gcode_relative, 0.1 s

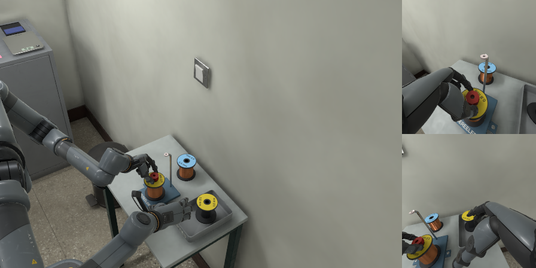R 490 -253 170, 27 67 -69, 93 -36 1, 96, tips 16 -12 122, 29 106 123, 6 107 125, -18 107 121. L 519 -66 118, 37 -33 -87, -56 -83 8, 19, tips 17 -22 124, 26 -72 125, 6 -44 75, -13 -41 67. Camera 130 -935 1184, 42 61 -67, 85 -53 5

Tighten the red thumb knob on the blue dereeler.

T1 G91 G1 X0.0 Y0.1 Z0.0
T2 G91 G1 X0.0 Y0.1 Z0.0 A0.0 B0.0 C0.0 S20.0
